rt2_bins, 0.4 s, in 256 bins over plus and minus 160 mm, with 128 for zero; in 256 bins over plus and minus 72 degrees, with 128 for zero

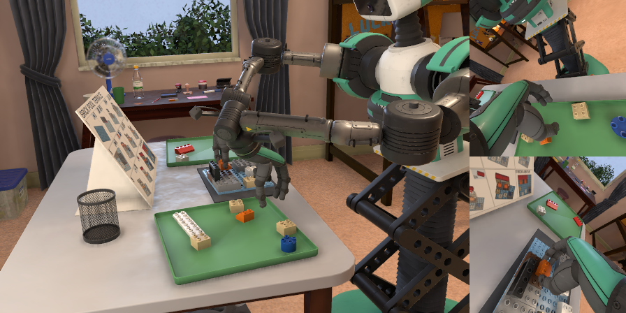R 532 -187 65, 0 -1 -100, -1 -100 1, 26, tips 15 27 124, 24 68 125, 6 68 125, -10 43 56, -22 42 51. L 504 117 70, 0 0 -100, 86 51 0, 42, tips 15 -18 124, 24 -75 126, 6 -76 125, -10 -40 66, -22 -39 60. Base. Camera 830 967 459, -26 -92 -30, -96 29 -4

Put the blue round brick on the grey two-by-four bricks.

0 128 128 128 128 128 128 227 128 128 128 128 128 128 128 128 128 128 128 128 128 128 128 135 202 123 128 128 102 143 128 128 128 128 128 128 128 128 128 128 128 128 128 128 128 128 128 128
